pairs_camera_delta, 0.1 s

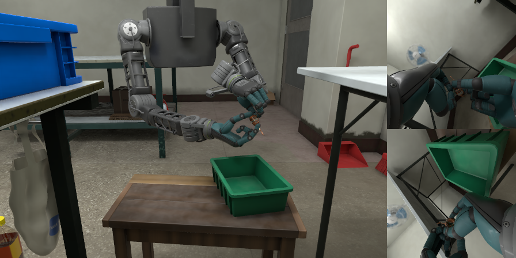R 172 -22 771, 67 -56 -49, 52 83 -23, 14, tips 17 27 125, 16 67 125, 6 45 62, -10 43 56. L 198 -31 772, 50 86 -12, -8 18 98, 0, tips 17 -38 105, 19 -53 107, 6 -43 71, -10 -40 64. Base. Camera 814, -2 -96 -29

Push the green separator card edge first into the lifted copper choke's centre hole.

R: position x=+0 y=+0 z=+0 grip=-14 thumb thumb_x=+1 thumb_y=+15 thumb_z=-4 index index_x=+2 index_y=-15 index_z=-4 middle middle_x=+0 middle_y=+0 middle_z=+0 ring ring_x=+0 ring_y=+0 ring_z=+0 | L: position x=+0 y=+0 z=+0 grip=+5 thumb thumb_x=+0 thumb_y=+6 thumb_z=+1 index index_x=-2 index_y=-11 index_z=+0 middle middle_x=+0 middle_y=+0 middle_z=+2 ring ring_x=+0 ring_y=+0 ring_z=+3 | base forward=+0 left=+0 turn_left=+0.0
